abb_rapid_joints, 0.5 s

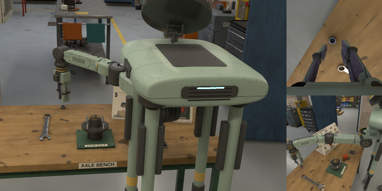R joints -18 97 -91 34 95 -95 -75, 802 405 69, -1 0 -100, -80 -60 1, 39. Torso joints 619. Base. Camera -1180 393 864, 91 -20 -37, -19 -98 5
MoveAbsJ [-18.2,96.9,-91.3,33.6,95.2,-95.4,-75.2], vmax, fine, tool0;
g_MoveTo 39.2;
Set_torso [618.7];
Set_base [0.0,0.0,0.0];

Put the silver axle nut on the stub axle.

MoveAbsJ [-19.1,96.7,-91.4,32.0,94.7,-95.0,-77.4], vmax, fine, tool0;
Set_base [-0.2,-0.1,0.0];
